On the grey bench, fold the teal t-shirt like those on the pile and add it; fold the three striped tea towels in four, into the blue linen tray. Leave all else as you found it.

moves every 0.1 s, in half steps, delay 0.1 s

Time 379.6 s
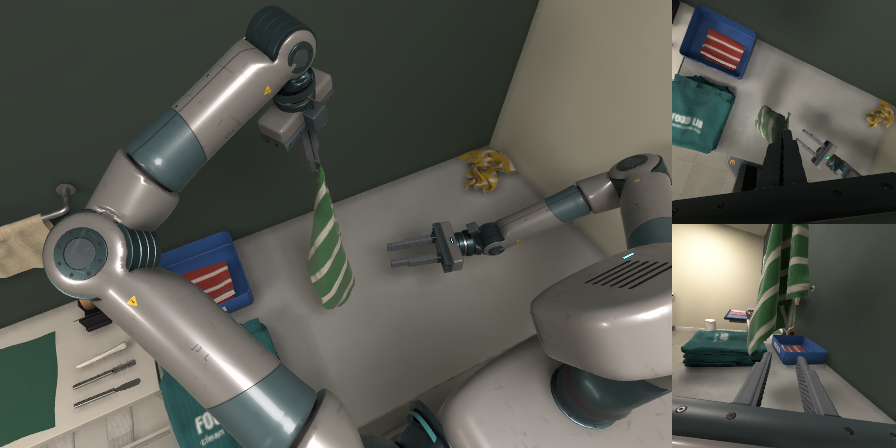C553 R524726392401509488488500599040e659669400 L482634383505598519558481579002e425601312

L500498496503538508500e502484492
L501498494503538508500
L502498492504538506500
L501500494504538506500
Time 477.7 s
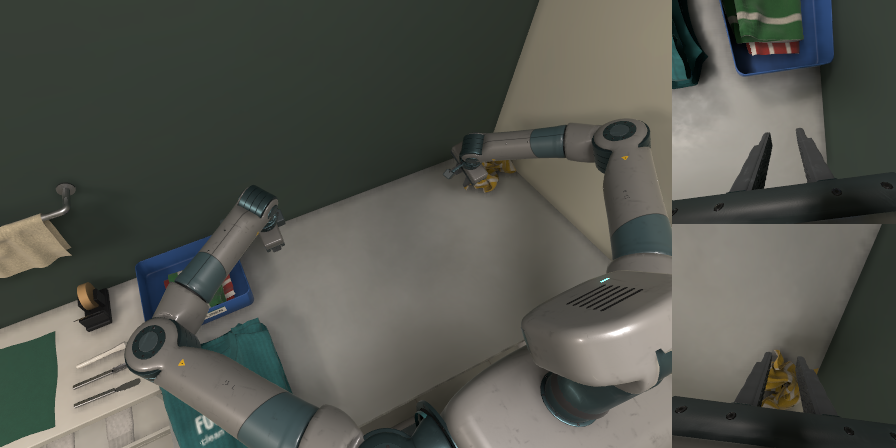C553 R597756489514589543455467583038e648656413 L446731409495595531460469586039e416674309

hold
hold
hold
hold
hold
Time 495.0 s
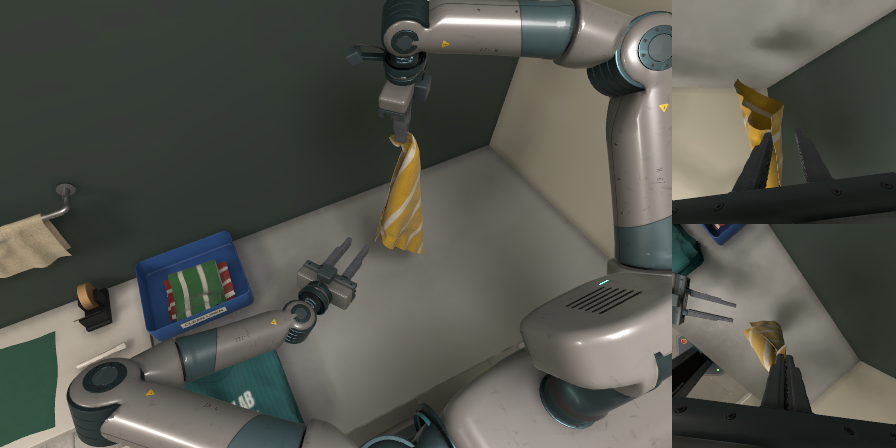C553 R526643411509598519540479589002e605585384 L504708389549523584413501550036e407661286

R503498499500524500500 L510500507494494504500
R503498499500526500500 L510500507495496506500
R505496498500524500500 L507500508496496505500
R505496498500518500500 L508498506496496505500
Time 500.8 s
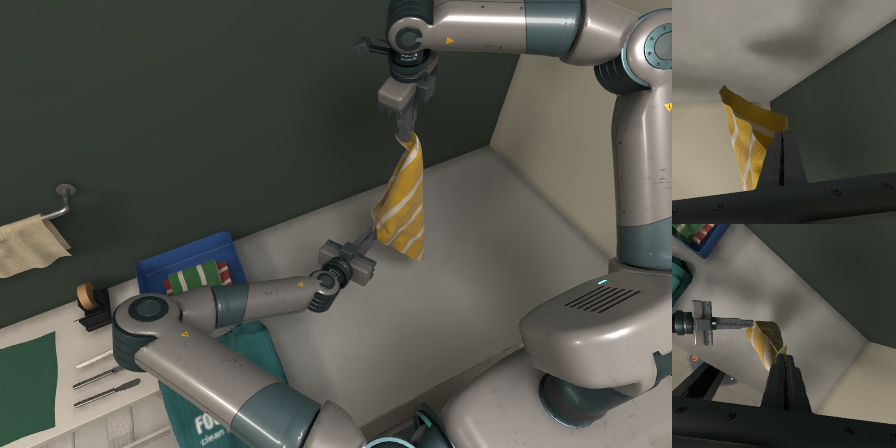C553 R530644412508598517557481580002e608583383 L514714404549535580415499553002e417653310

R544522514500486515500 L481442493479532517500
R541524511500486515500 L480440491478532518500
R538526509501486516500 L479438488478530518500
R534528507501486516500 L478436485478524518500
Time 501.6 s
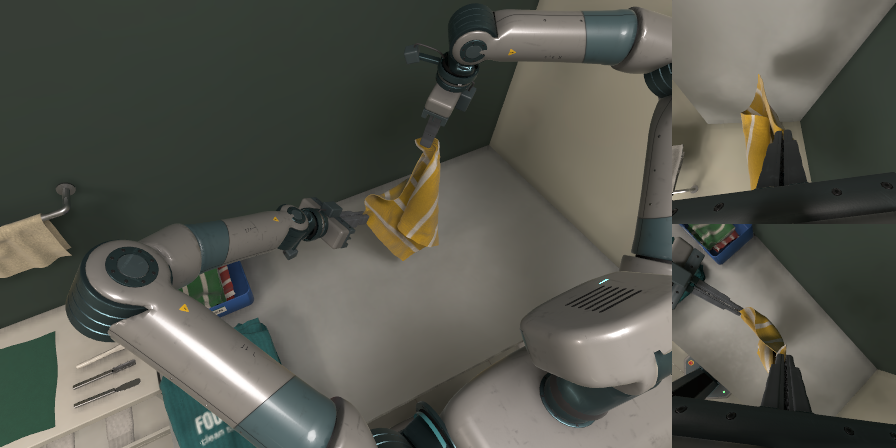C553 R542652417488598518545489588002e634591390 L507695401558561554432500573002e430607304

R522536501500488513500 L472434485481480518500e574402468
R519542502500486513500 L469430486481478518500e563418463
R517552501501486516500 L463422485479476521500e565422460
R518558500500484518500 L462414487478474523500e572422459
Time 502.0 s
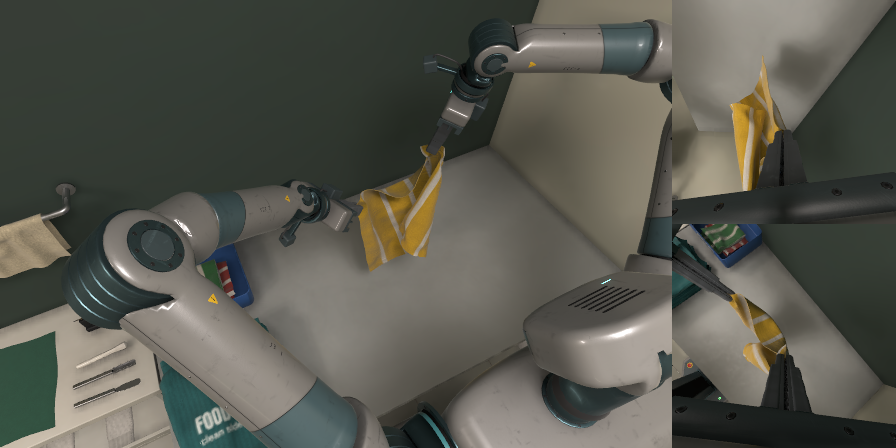C553 R546658417479596517540493591002e643597392 L503684399545572552424500565002e443588299

R519560498500484518500 L465410486478472523500e577426463
R515560496500484518500 L474412485476472522500e579436473
R508562493500484518500 L479416488476472522500e574448484
R495568487501480521500 L483416490476472522500e564462495
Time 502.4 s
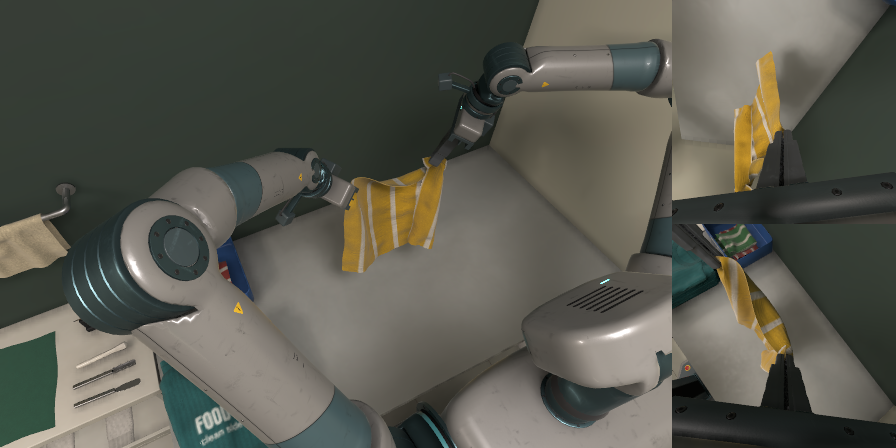C553 R548668418469594515532496595002e653605395 L497671397528583548416498554002e455575292

R482574481502478523500 L486414493479474521500e552472502
R465576471502476525500 L487416494480474519500e545480508
R451572464502478525500 L490422493483476518500e537486515
R438566458501480522500 L493430492483480517500e533492520
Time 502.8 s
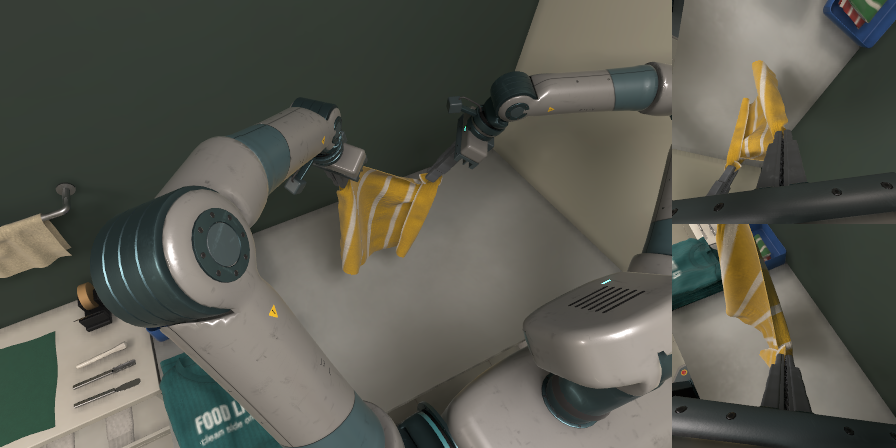C553 R546680415456589511522498598002e660616398 L495657396512591540409493541002e464569290

R433562455500482520500 L494436493484482515500e526496525
R427558453500482520500 L494444493487484514500e520502529
R424556454500484518500 L494450495487484514500e513506533
R424554454500484518500 L495456496488484512500e511508534
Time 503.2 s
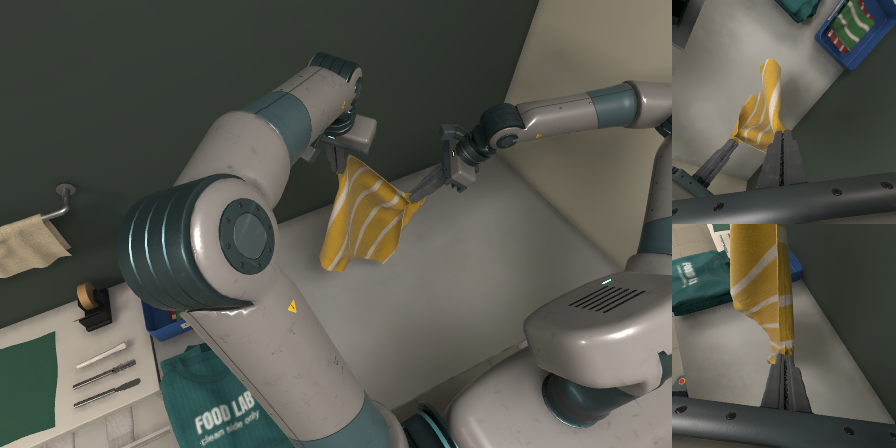C553 R536690409445583506511500599002e657623402 L494647395500595532406489532002e469568293

R427550453501486516500 L495458496488486512500e510510536
R437540460500488513500 L498466495491488509500e507510532
R451530468502490510528 L498474495494492508500e505508527
R470518479
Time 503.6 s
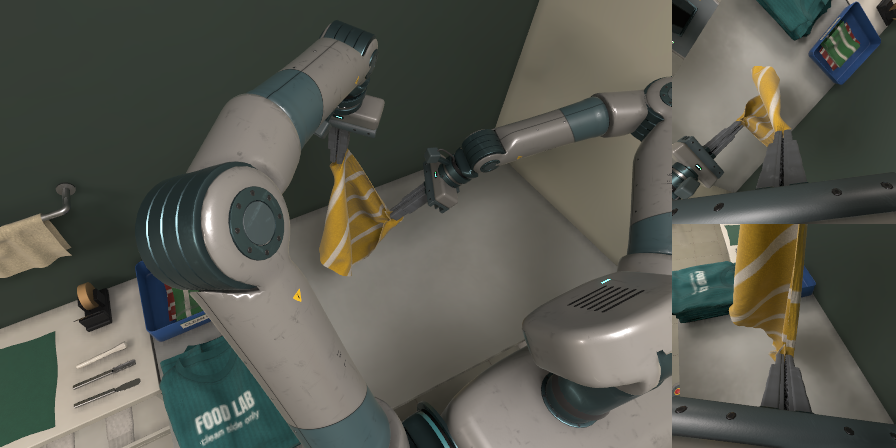C553 R524699402438578502503500600002e649627407 L493640395491596525405484526002e471569297

L500490496499496502500
hold
R500498496499500502510 L500496496
R504494497 L499498497500500500500
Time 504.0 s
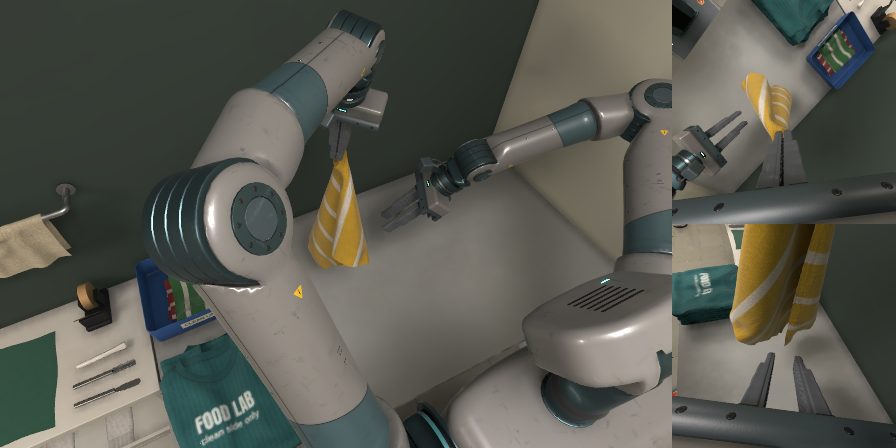C553 R521701400436577501500499600030e646629409 L493638395488596524404483523002e471569298

R510490498499500502500 L499498497
R519488498501500507500
R529490496500500513500
R543492493502500525500
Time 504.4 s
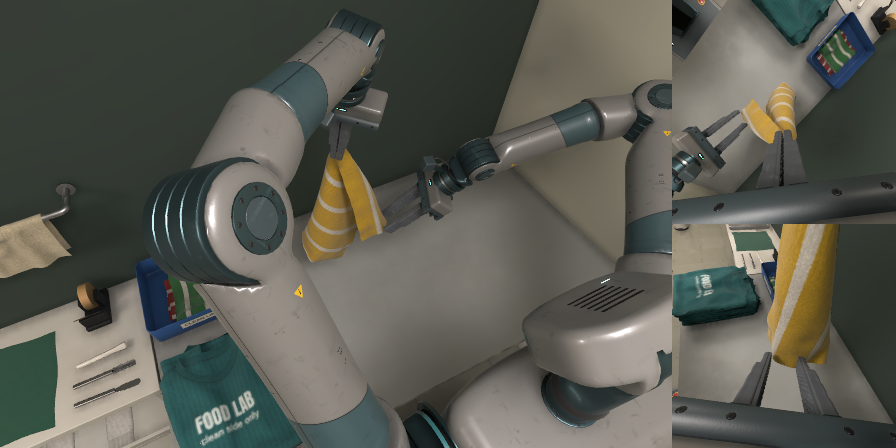C553 R522700400435576500500500600040e648629408 L493638395489596524404483523002e471569298

R552494493500500533500
R554494492499500539500
R550494492500500542500
R538498494500500542500
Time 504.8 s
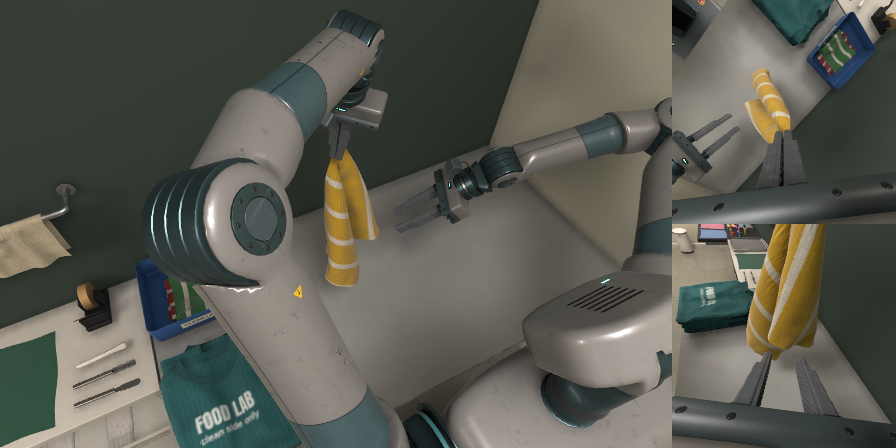C553 R529699400424565501500500600040e664639405 L493638395489596524404483524002e471569298

R528504493500500542500
R520518494500500542500
R517532492500500542500
R515540492500500538500
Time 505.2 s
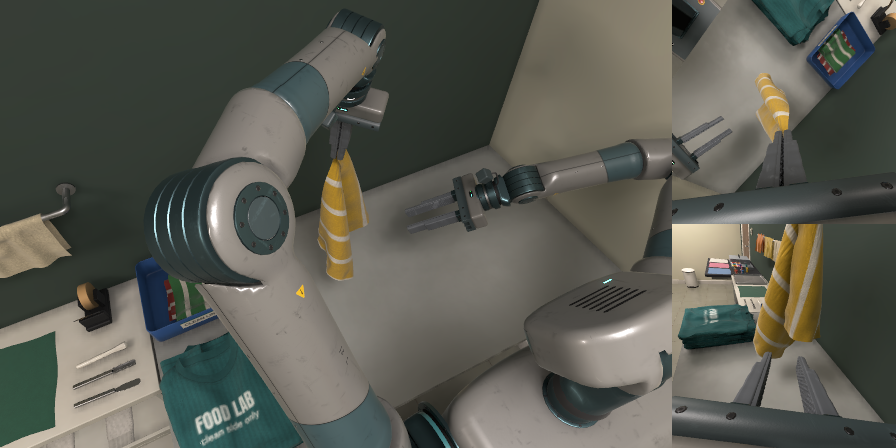C553 R535700399411545501501500600040e678653399 L493638395489596524404483523002e471569298

R512544493501498531500
R510544493501498527500
R507546494499500526500
R504548495500500524500
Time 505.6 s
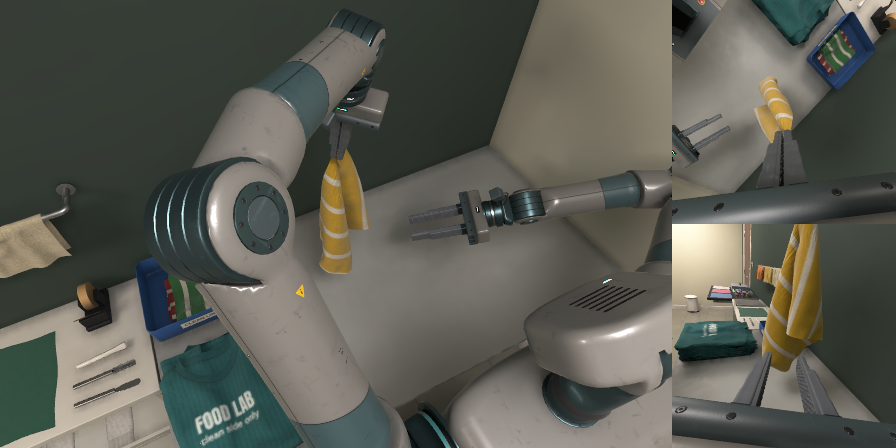C553 R537707399404527500500500600040e685671394 L493638395489596524404483524002e471569298

R502498496500500500500 L504496495
hold
hold
hold
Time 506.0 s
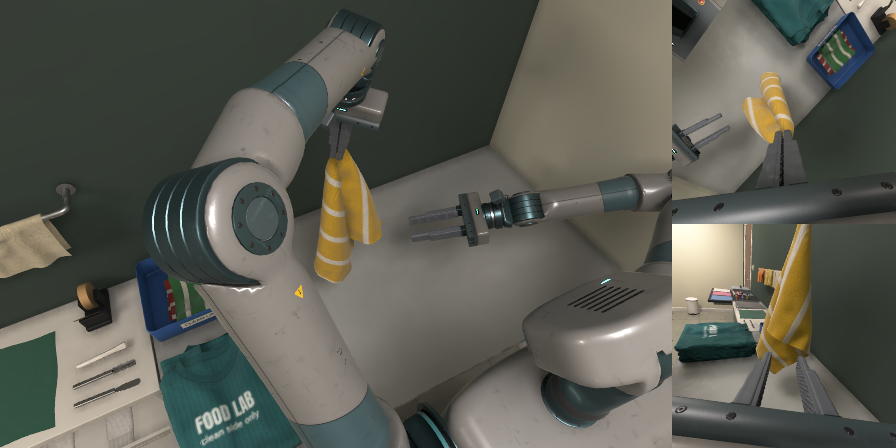C553 R537707399404527500500500600040e685671394 L493638395489596524404483523002e471569298

hold
hold
hold
hold
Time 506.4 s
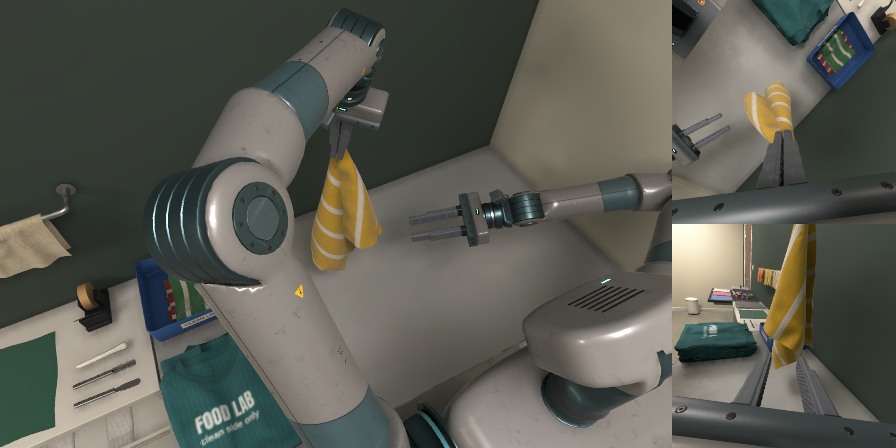C553 R537707399404527500500500600040e685671394 L493638395489596524404483523002e471569298

hold
hold
hold
hold
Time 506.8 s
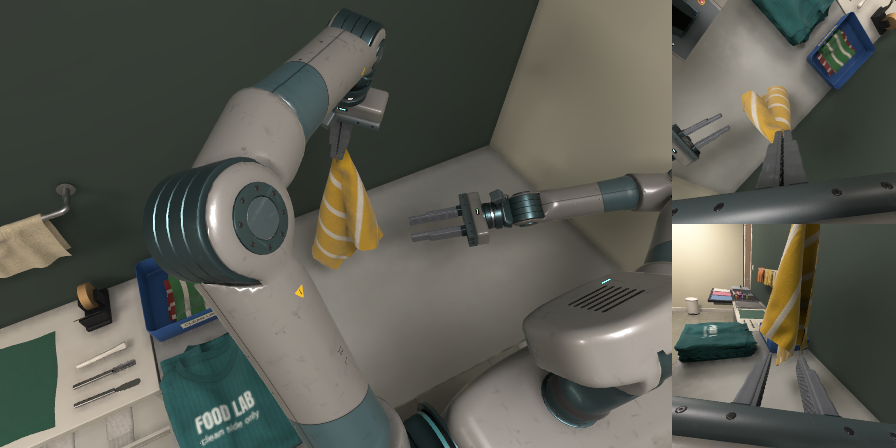C553 R537707399404527500500500600040e685671394 L493638395489596524404483524002e471569299

hold
hold
hold
hold
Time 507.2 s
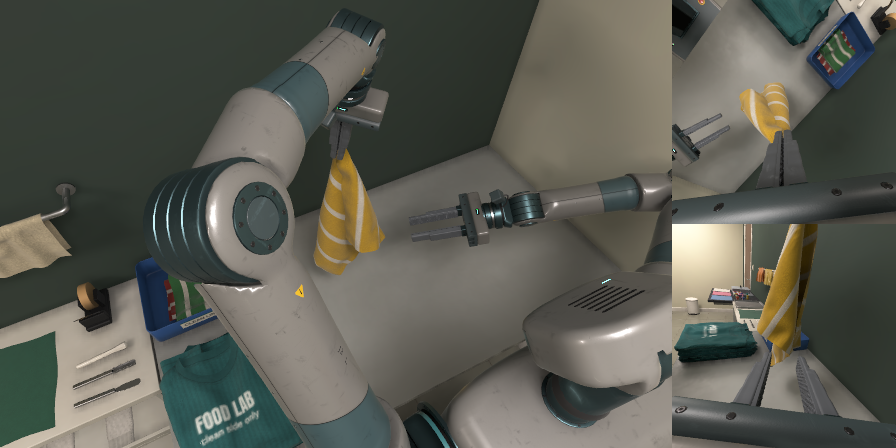C553 R537707399404527500500500600040e685671394 L493638395489596524404483523002e471569299

hold
hold
hold
hold
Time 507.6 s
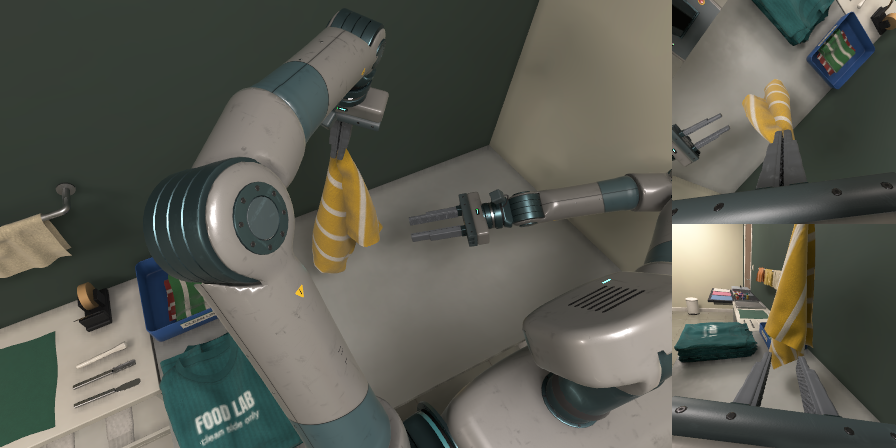C553 R537707399404527500500500600040e685671394 L493638395489596524404483523002e471569299

hold
hold
hold
hold
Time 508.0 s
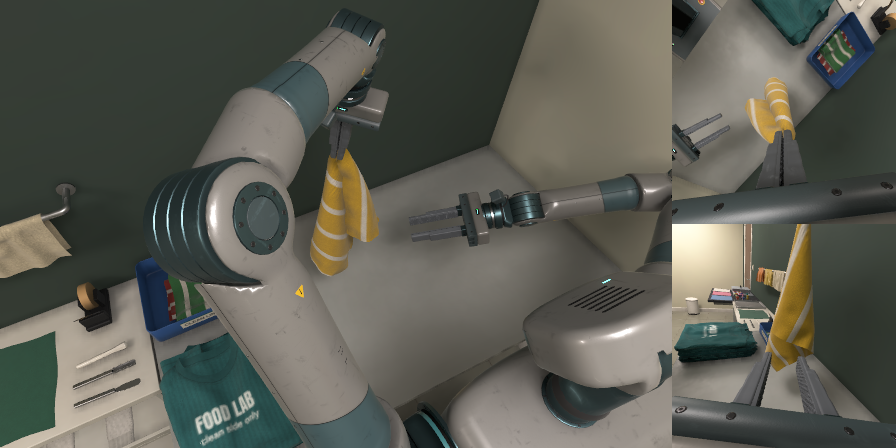C553 R537707399404527500500500600040e685671394 L493638395489596524404483523002e471569299

hold
hold
hold
hold
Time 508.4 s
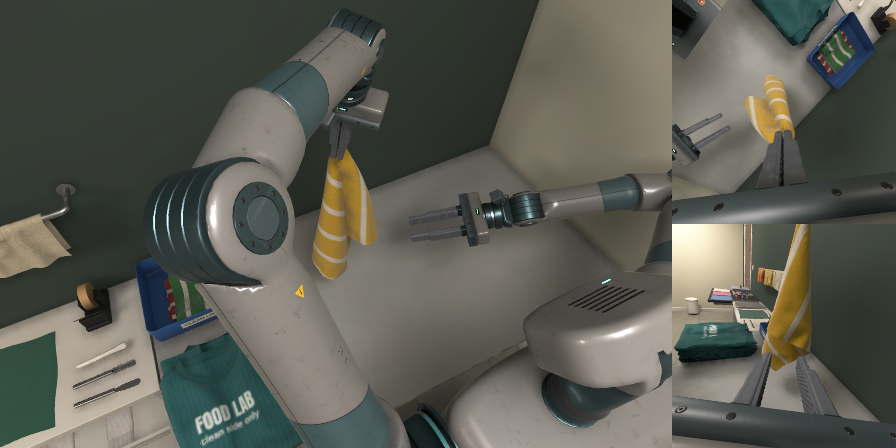C553 R537707399404527500500500600040e685671394 L493638395489596524404483523002e471569299

hold
hold
hold
hold
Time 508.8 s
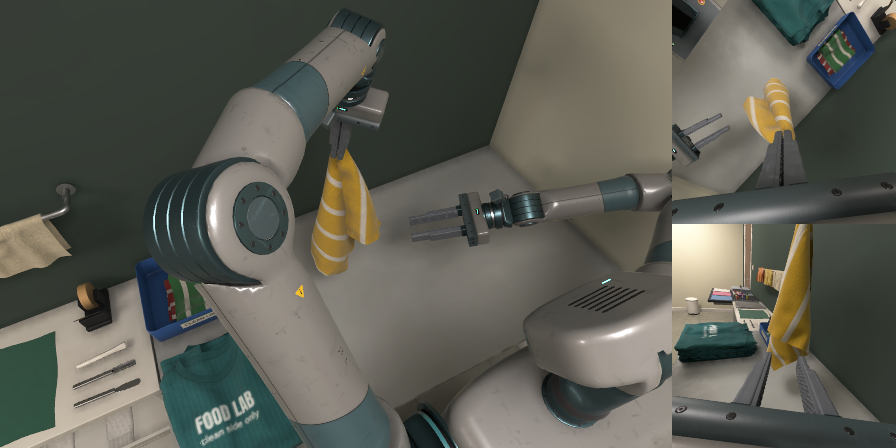C553 R537707399404527500500500600040e685671394 L493638395489596524404483523002e471569299

hold
hold
hold
hold
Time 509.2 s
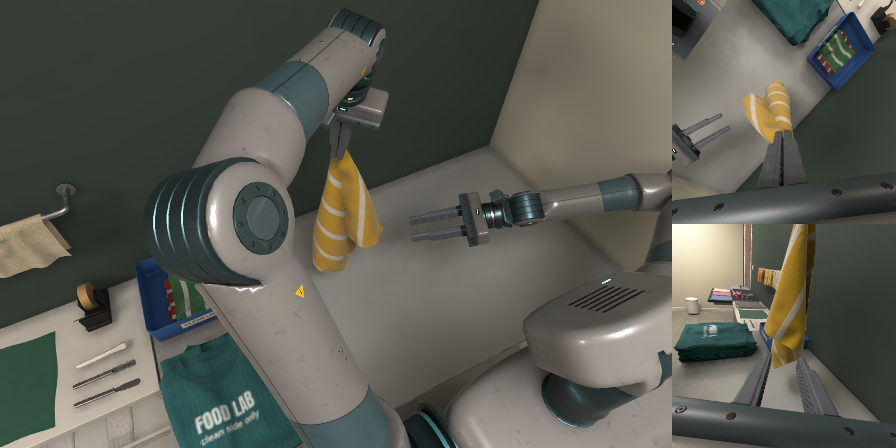C553 R537707399404527500500500600040e685671394 L493638395489596524404483523002e471569299

hold
hold
hold
hold
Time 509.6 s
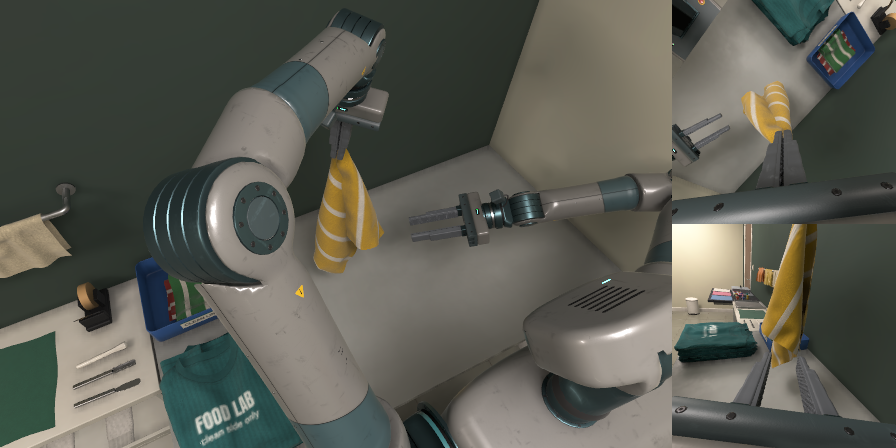C553 R537707399404527500500500600040e685671394 L493638395489596524404483523002e471569299

hold
hold
hold
hold
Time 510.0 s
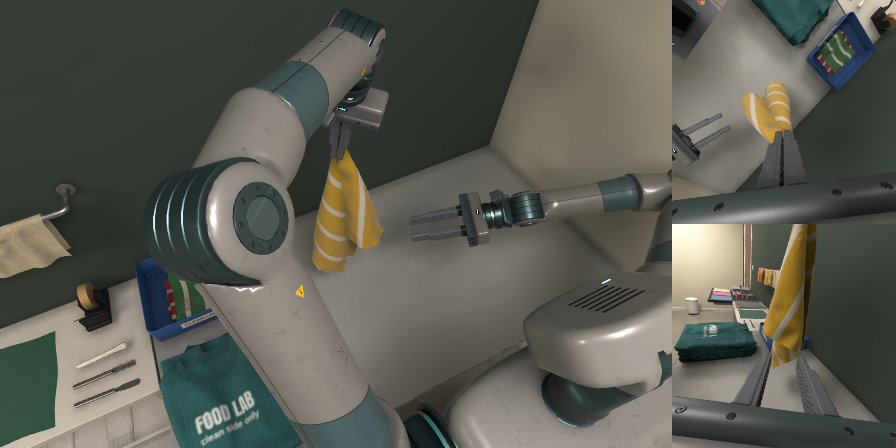C553 R537707399404527500500500600040e685671394 L493638395489596524404483523002e471569299

hold
hold
hold
hold
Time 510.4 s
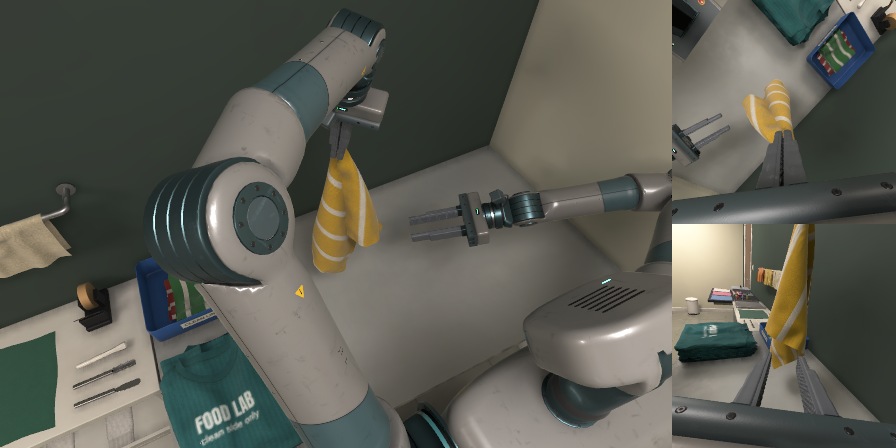C553 R537707399404527500500500600040e685671394 L493638395489596524404483523002e471569299

hold
B500507500
B500521500
B500535499
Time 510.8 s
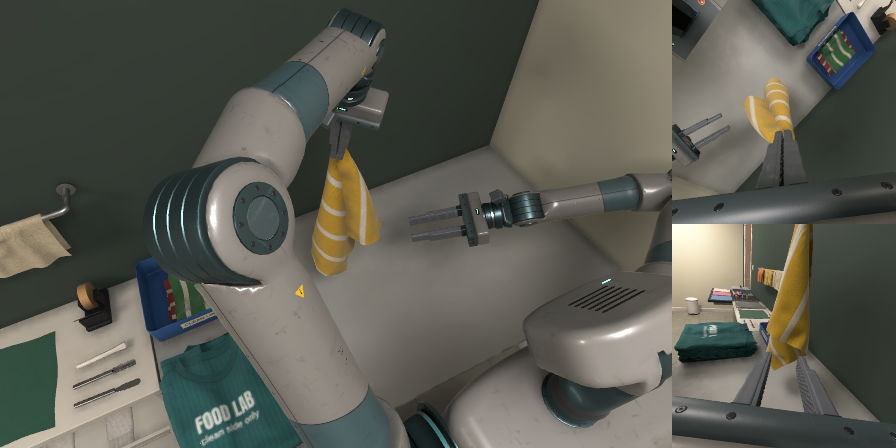C553 R537707399404527500500500600040e684671394 L493638395488596524404483523002e471569298

B500540499
B500533500
B500518500
hold
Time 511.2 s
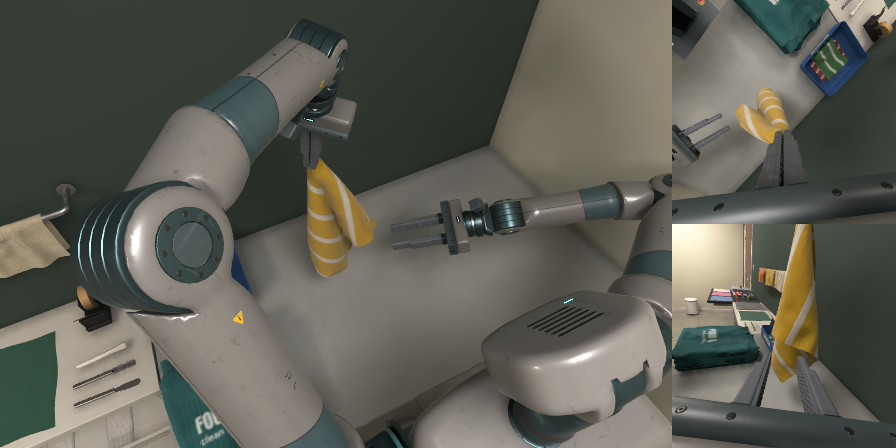C553 R522707392404528500500499600040e671672388 L478638388489596524404483524002e457569292

hold
hold
hold
hold
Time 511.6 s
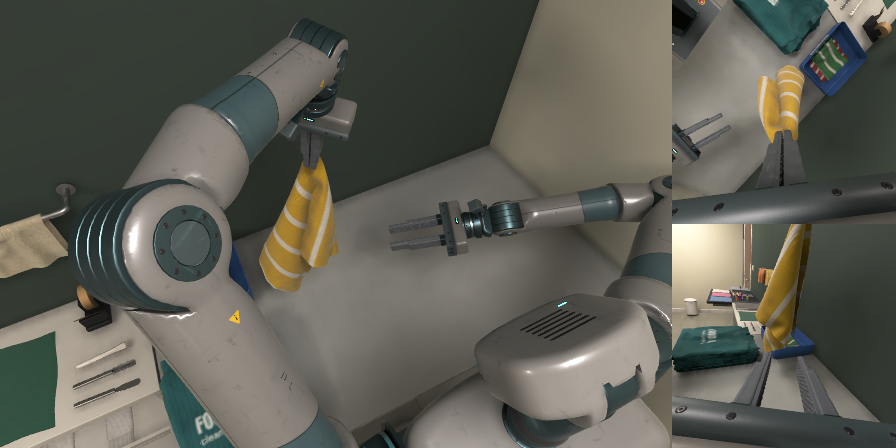C553 R525707393404527501501500600040e671671387 L482638389488596523405482524002e458569293

hold
hold
hold
hold
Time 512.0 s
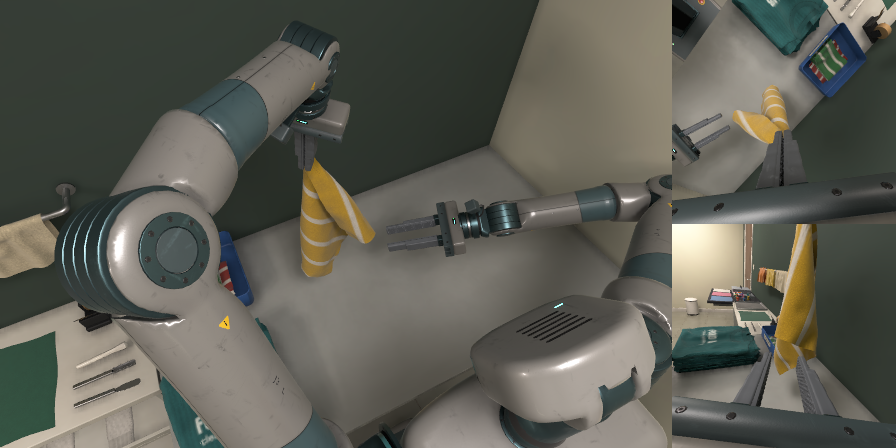C553 R522707392404527500500500600040e670671387 L478638388489596524404483524002e456569292

hold
hold
hold
hold
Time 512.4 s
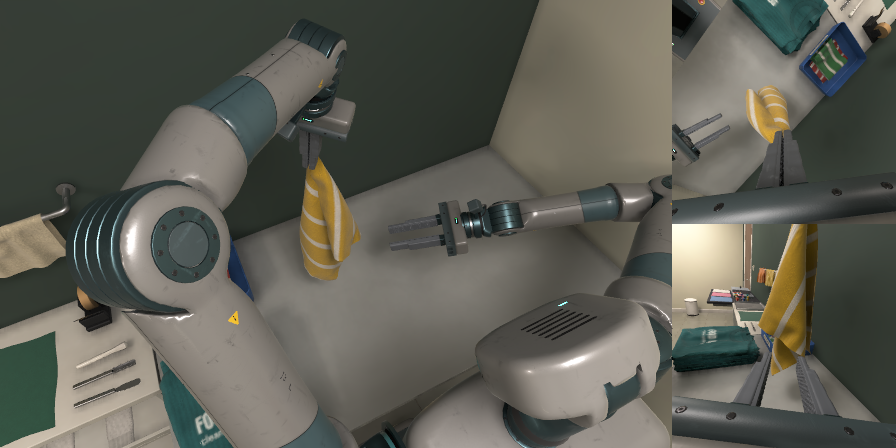C553 R523707392404527500500500600040e671671387 L480638389488596524404483524002e457569292

R502502505500498500500
R509504519501496503500
R511508538500494504500
R510512551499492506500e469424525
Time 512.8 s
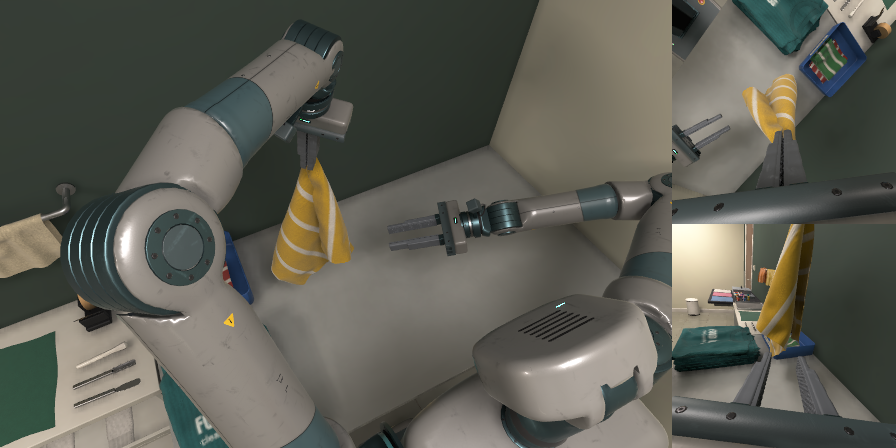C553 R523707393404527499499500600040e671669388 L479638388489596524404483524002e457569292

R504514559499490506500
R497518563499488506500
R485518561500486509500
R472520560500486509500 L500498496
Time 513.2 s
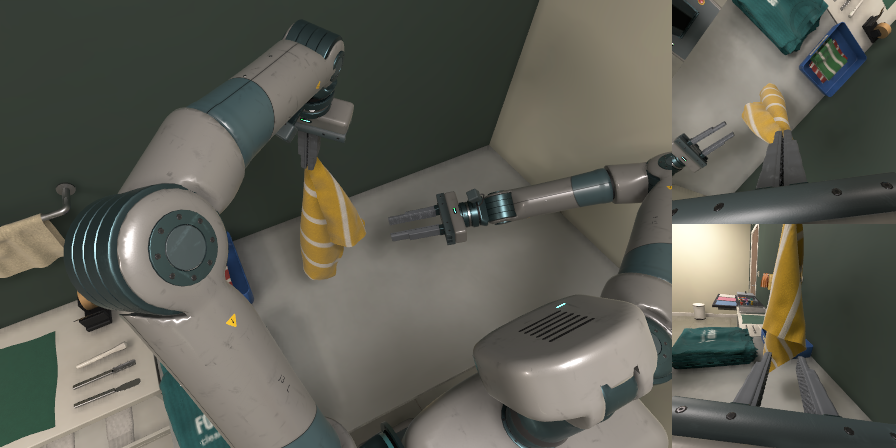C553 R524710402403523494494500600040e665658392 L479638388489596524404483524002e457570292

R458520553499486511500
R449520544499486511500
R446516535498486508500
R451512524499490506500
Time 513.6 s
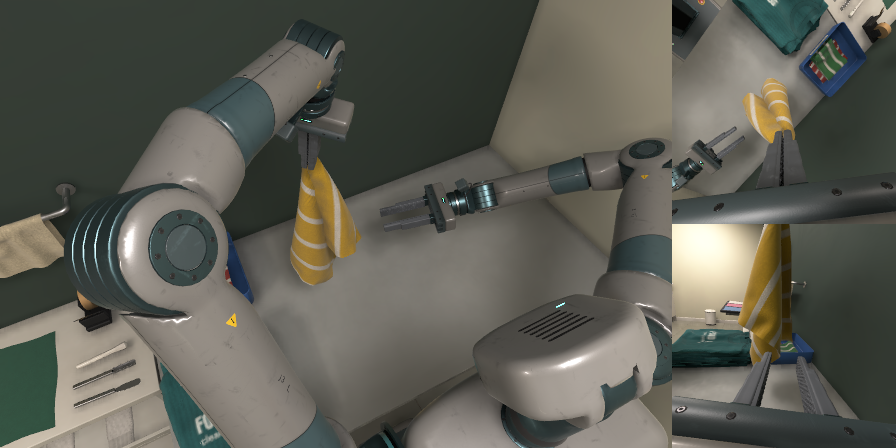C553 R519713412402517486486500599040e653656399 L480638388488596524404483524002e457570292

R467504513500494504500
R482502505
R494498499
hold
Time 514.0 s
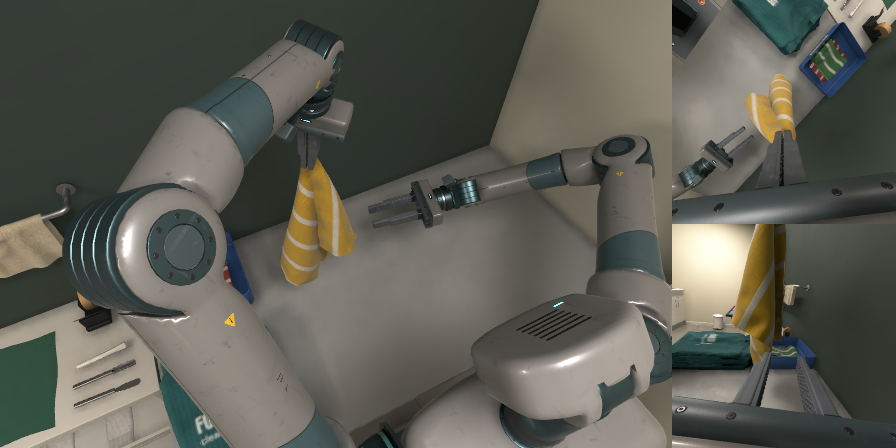C553 R513715415403514481481500598040e645658403 L479638389489596524404483524002e457570292

hold
hold
hold
hold
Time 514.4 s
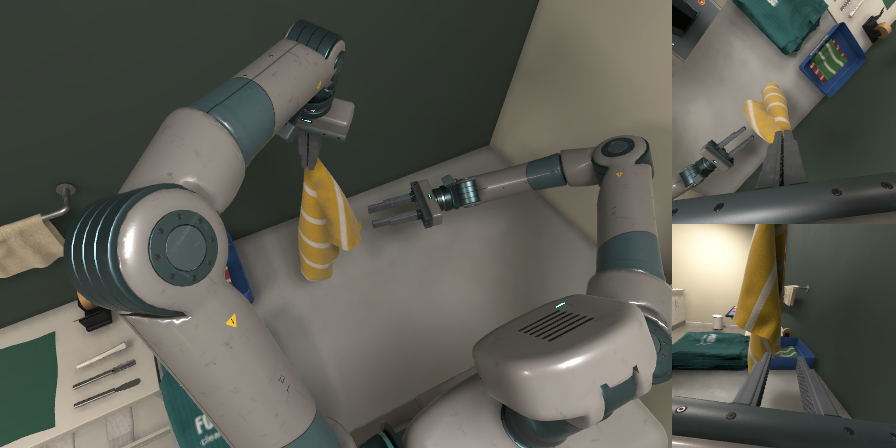C553 R513715416403514481481500598040e644658403 L480638388489596524404483524002e457570292

R497498497
R495496496
hold
hold
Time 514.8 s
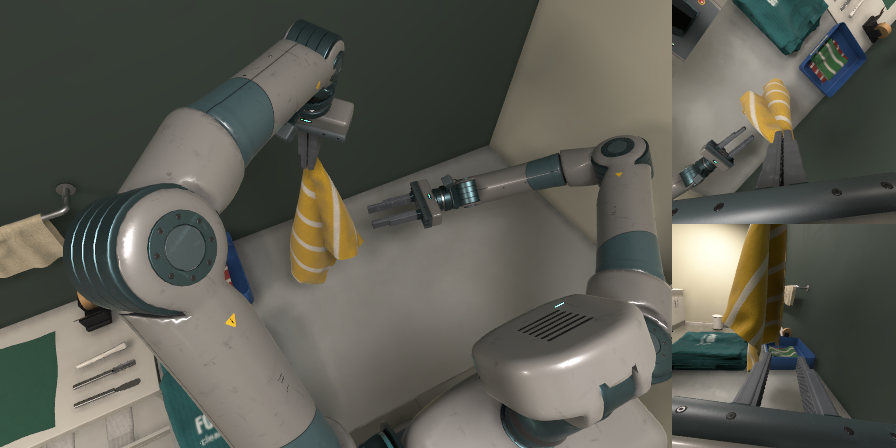C553 R512715415403514481481500598040e644658403 L480638388489596524404483524002e457570292

R497498497
hold
hold
hold
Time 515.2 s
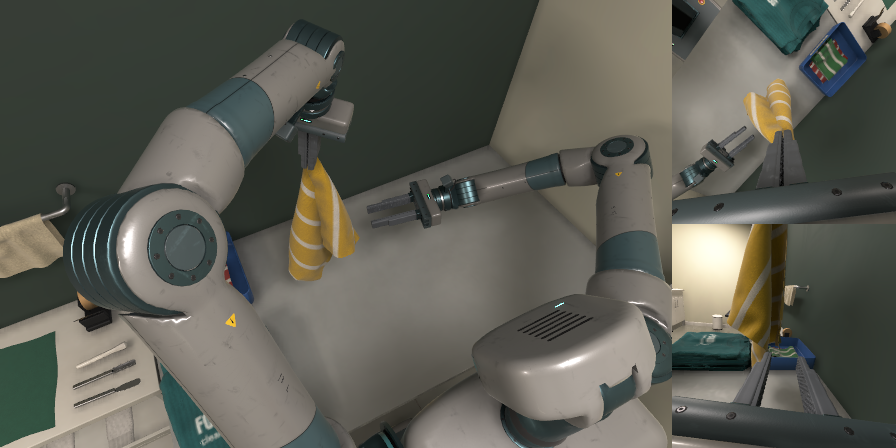C553 R512715415403514481481500598040e644658403 L479638388489596524404483524002e457570292

hold
hold
hold
hold
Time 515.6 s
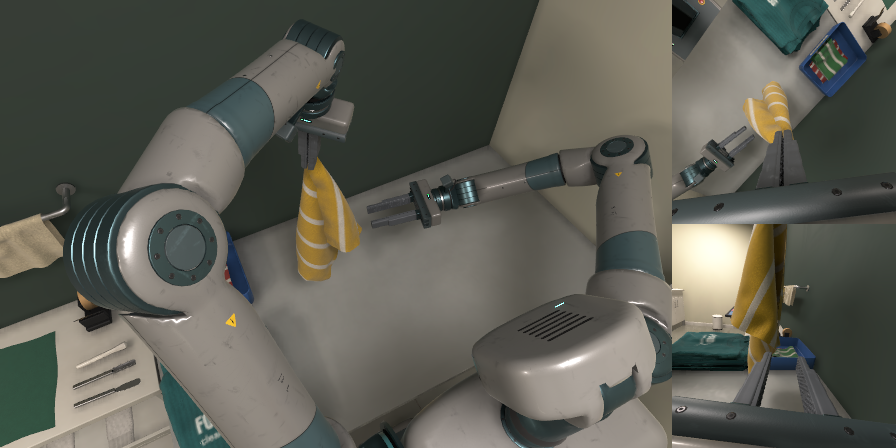C553 R512715415403514481481500598040e644658403 L480638388489596524404483524002e457570292

hold
hold
hold
hold
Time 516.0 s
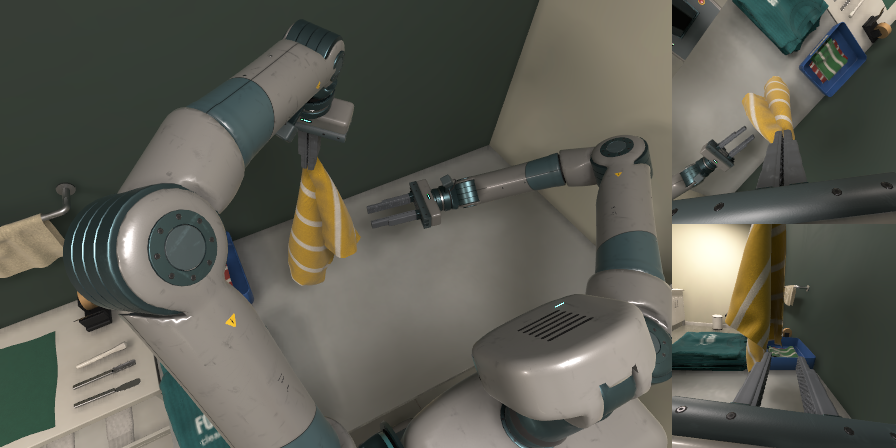C553 R512715415403514481481500598040e644658403 L480638388489596524404483524002e457570292

hold
hold
hold
hold
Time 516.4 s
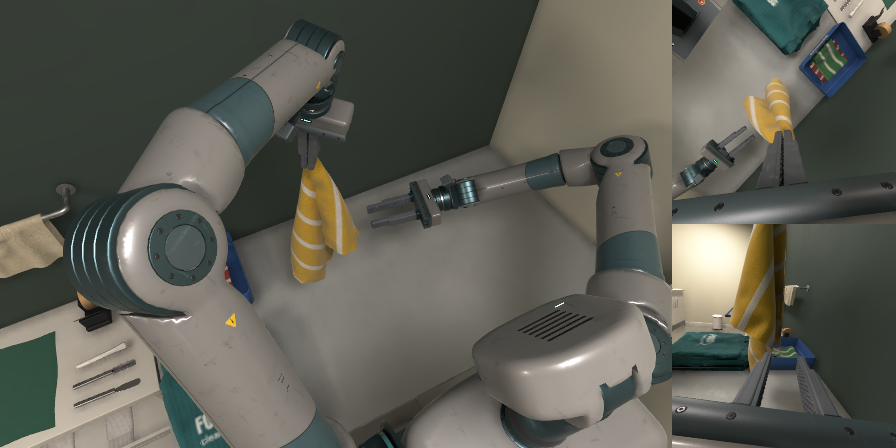C553 R512715415403514481481500598040e644658403 L480638388489596524404483524002e457570292

hold
hold
hold
hold
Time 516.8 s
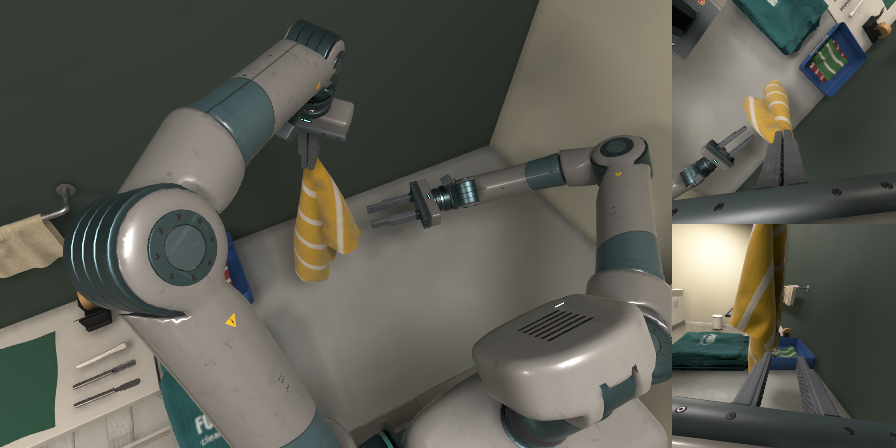C553 R512715415403514481481500598040e644658403 L480638388489596524404483524002e457570292

hold
hold
hold
hold
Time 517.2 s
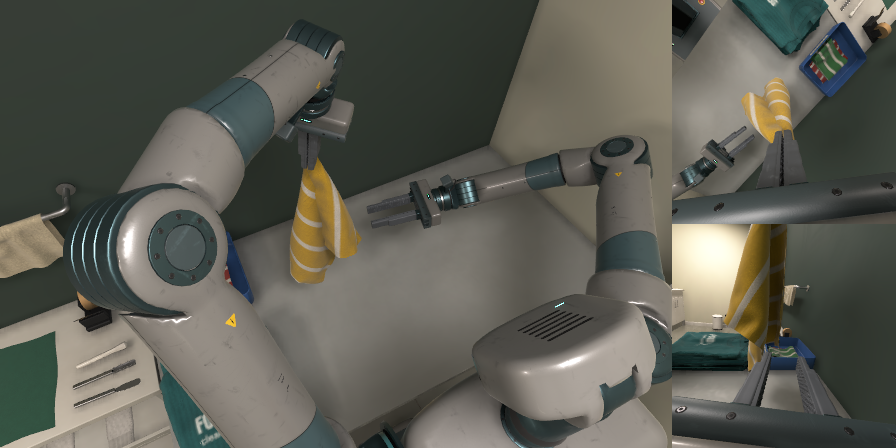C553 R512715415403514481481500598040e644658403 L480638388489596524404483524002e457570292

hold
hold
hold
hold
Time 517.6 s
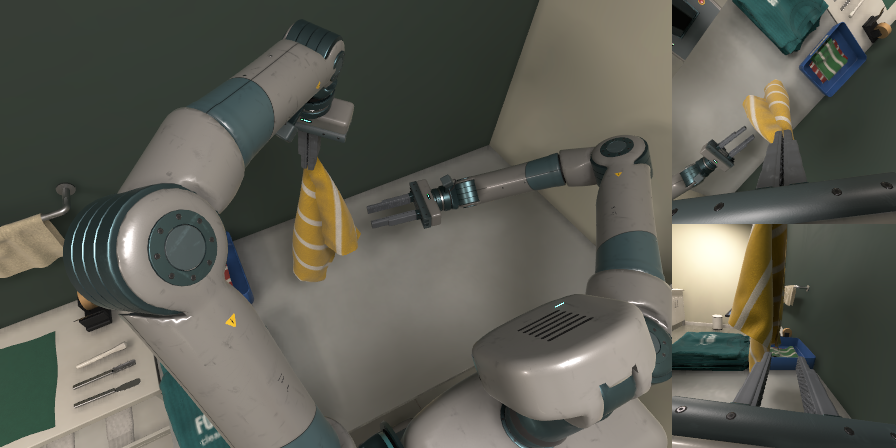C553 R512715415403514481481500598040e644658403 L480638388489596524404483524002e457570292

hold
hold
hold
hold
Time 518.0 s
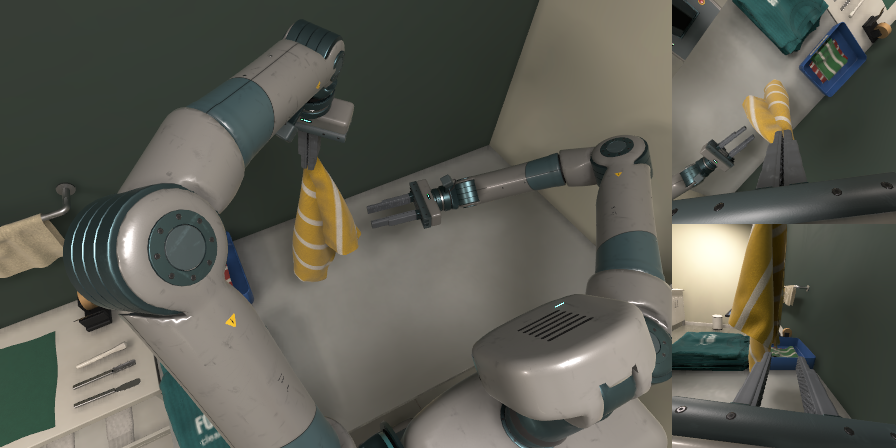C553 R512715415403514481481500598040e644658403 L480638388489596524404483524002e457570292

hold
hold
hold
hold
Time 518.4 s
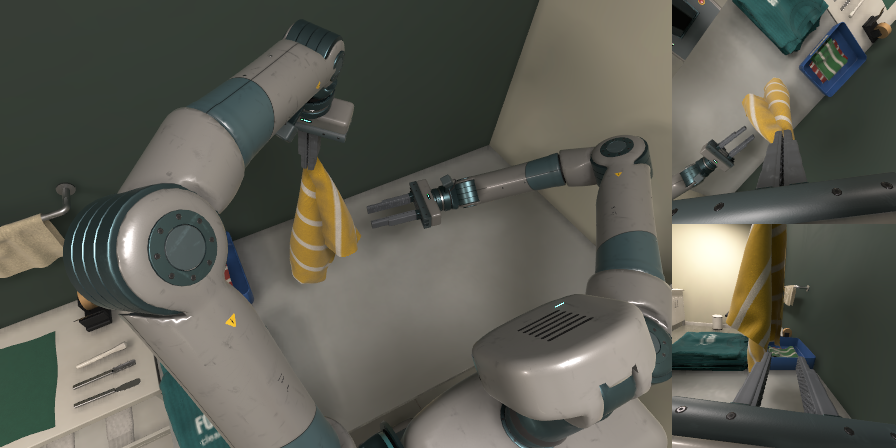C553 R512715415403514481481500598040e644658403 L480638388489596524404483524002e457570292

hold
hold
hold
hold
